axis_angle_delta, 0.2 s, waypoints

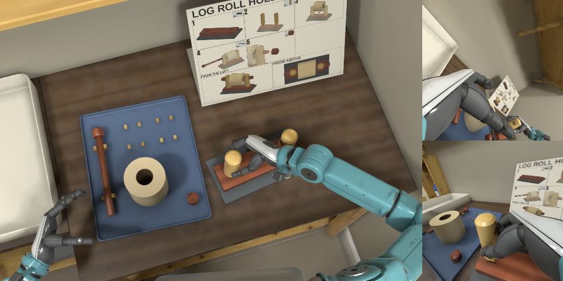R 438 -142 104, -9 72 -69, 99 13 0, 32, tips 17 23 127, 22 69 127, 4 71 128. L 391 232 188, 3 -98 17, -100 -2 9, 96, tips 15 12 123, 21 -106 124, 4 -106 125. Base. Camera 78 26 1370, 33 -10 -94, -28 -96 0

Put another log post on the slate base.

right position: -0.1 0.0 -0.4; gripper: 1.7; thumb: 0.1 3.0 -0.8; index: -0.1 -1.6 -0.4; middle: 0.1 -1.3 -0.4
left position: 0.0 0.0 0.0
